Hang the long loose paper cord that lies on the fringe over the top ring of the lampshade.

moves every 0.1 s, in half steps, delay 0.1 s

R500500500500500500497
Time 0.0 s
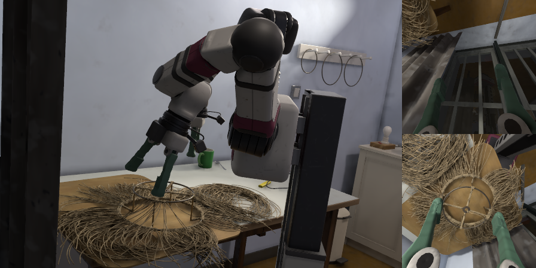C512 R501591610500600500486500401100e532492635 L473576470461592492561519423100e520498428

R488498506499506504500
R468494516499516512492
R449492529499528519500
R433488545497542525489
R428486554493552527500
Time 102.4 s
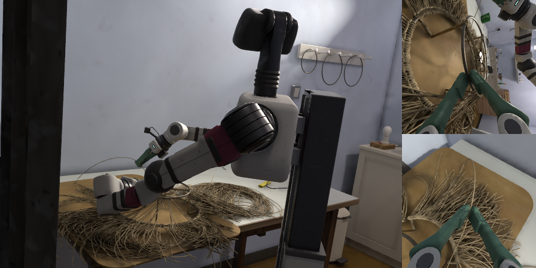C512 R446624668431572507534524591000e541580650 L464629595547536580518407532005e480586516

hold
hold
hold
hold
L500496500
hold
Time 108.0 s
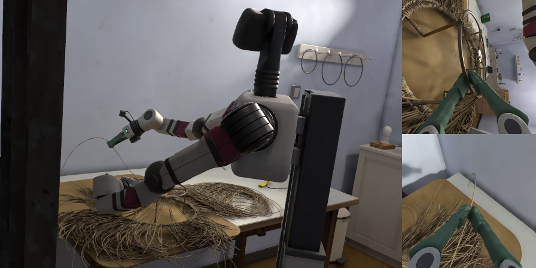C512 R412608679421560513528516595000e508574643 L464629595547536580517407532000e480587516

R485452504507502510500
R496444502507502510500
R505440504507502510500
R506438502506502509500
R509440501506502509500
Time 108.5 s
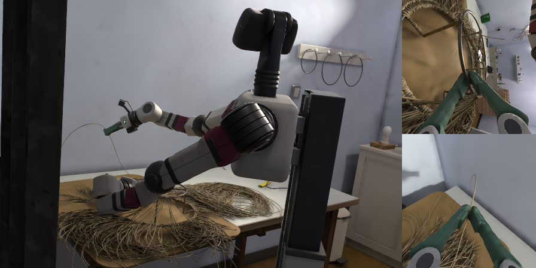C512 R409594680416551518528512595000e509572644 L464629595547536580517407532000e480586516

R509440501506502509500
R507440500506502509500
R511440498504502508500
R518438499502500507500
R524438498501500506500
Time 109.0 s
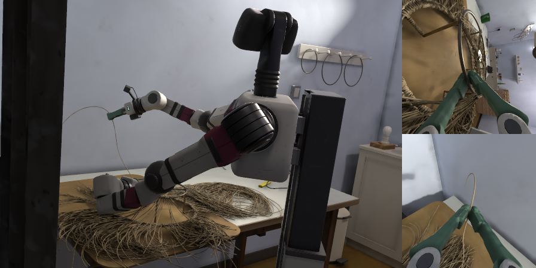C512 R411578680413543523529509595000e514568649 L464629595547536580517407532000e480586516

R526436494501500506500
R526436494501498506500
R525438496502498504500
R524438495502500504500
R522444494
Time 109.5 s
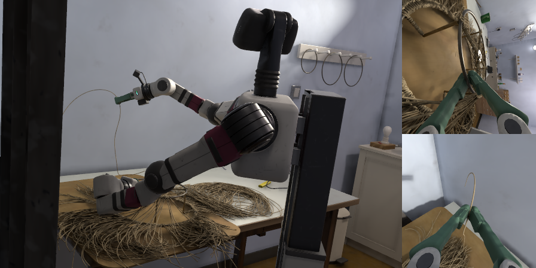C512 R418560680410538523528509595000e522560654 L464629595547536580517407532000e480586516

R518456496500500503500
R511474498
hold
hold
hold
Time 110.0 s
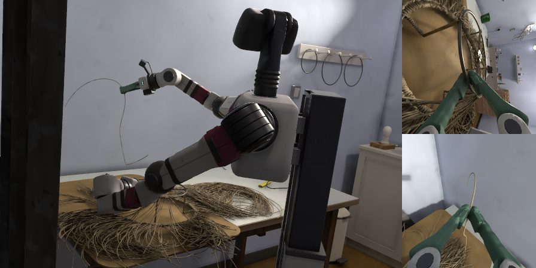C512 R422551679410536523529509595000e526554657 L464629595547536580517407532000e480587516

hold
hold
hold
hold
hold
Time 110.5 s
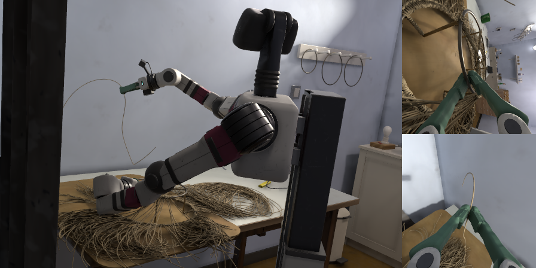C512 R422551679410536523528509595000e525554657 L464629595547536580517407532000e480587516

hold
hold
hold
hold
hold
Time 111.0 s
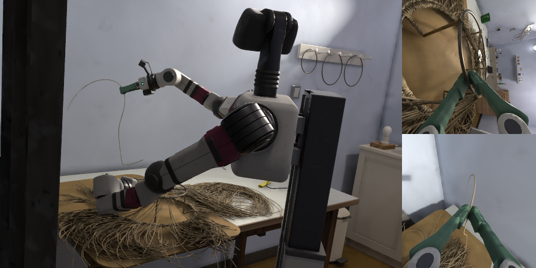C512 R422551679410536523528509595000e525554657 L464629595547536580517407532000e480587516

hold
hold
hold
hold
hold
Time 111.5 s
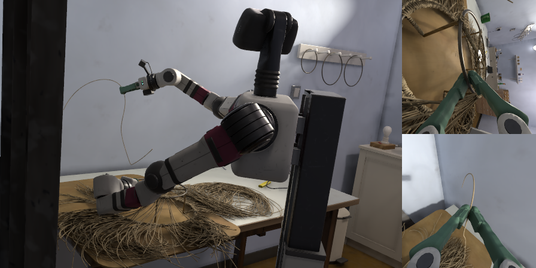C512 R422551679410536523528509595000e525554657 L464629595547536580517407532000e480587516

hold
hold
hold
hold
hold
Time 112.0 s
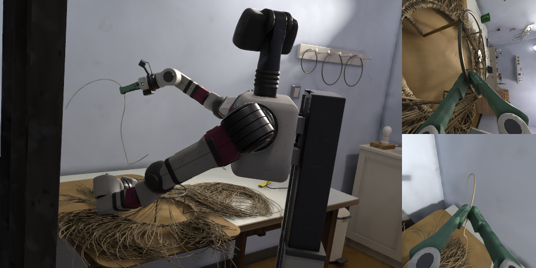C512 R422551679410536523528509595000e525554657 L464629595547536580517407532000e480587516

hold
hold
hold
hold
hold
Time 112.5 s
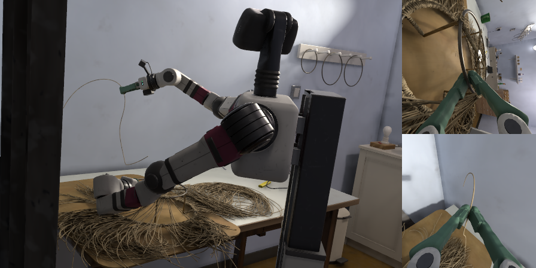C512 R422551679410536523528509595000e525554657 L464629595547536580517407532000e480587516

hold
hold
hold
hold
hold
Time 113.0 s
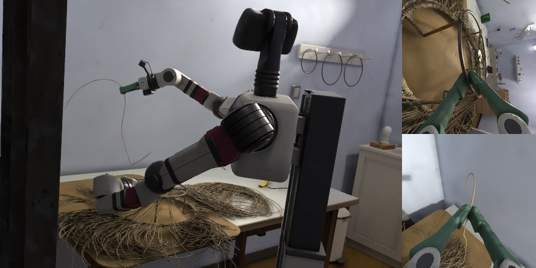C512 R422551679410536523528509595000e525554657 L464629595547536580517407532000e480587516

hold
hold
hold
hold
hold
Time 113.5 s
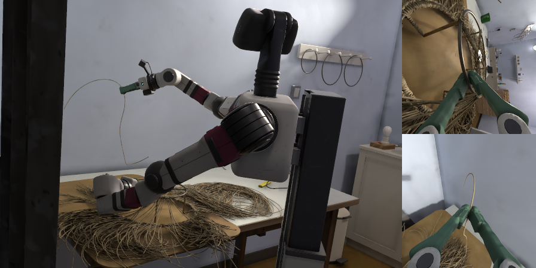C512 R422551679410536523528509595000e525554657 L464629595547536580517407532000e480587516

hold
hold
hold
hold
hold
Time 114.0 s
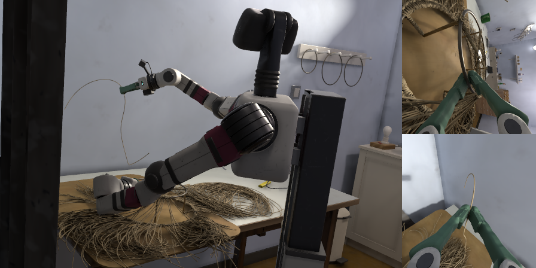C512 R422551679410536523528509595000e525554657 L464629595547536580517407532000e480587516

hold
hold
hold
hold
hold
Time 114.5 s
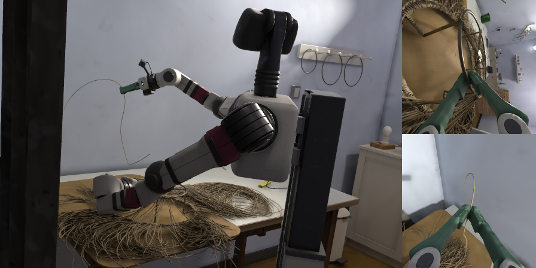C512 R422551679410536523528509595000e525554657 L464629595547536580517407532000e480587516

hold
hold
hold
hold
hold
